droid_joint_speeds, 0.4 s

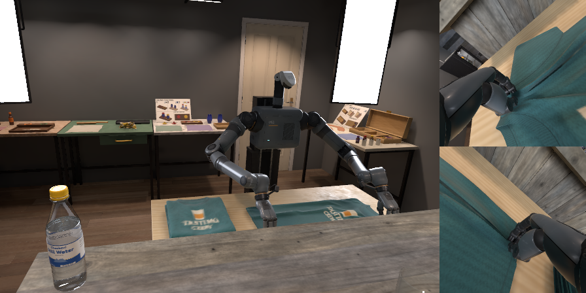R joints 31 52 -31 79 -134 53 -157, 649 -275 18, 1 0 -100, 100 0 1, 0, tips 18 46 119, 25 62 124, 6 63 124, -14 59 121. L joints 27 46 -31 86 35 -55 32, 667 317 18, 1 -1 -100, -100 0 -1, 0, tips 18 -45 120, 25 -61 124, 6 -61 124, -14 -58 121. Torso joints 647. Base. Camera 1677 -775 729, -93 24 -28, 24 97 3

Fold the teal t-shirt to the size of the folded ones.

[-0.03, 0.03, 0.00, 0.06, 0.00, 0.01, 0.03, 1.00, 0.003, 0.007, -0.004, -0.003, -0.005, -0.001, 0.000, -0.004, -0.002, 0.000, -0.004, 0.000, -0.04, 0.02, 0.01, 0.06, -0.01, -0.01, 0.02, 1.00, 0.003, -0.006, -0.002, -0.003, 0.005, -0.001, 0.000, 0.004, -0.001, 0.000, 0.003, 0.000, 0.000, 0.000, 0.000, 0.000]
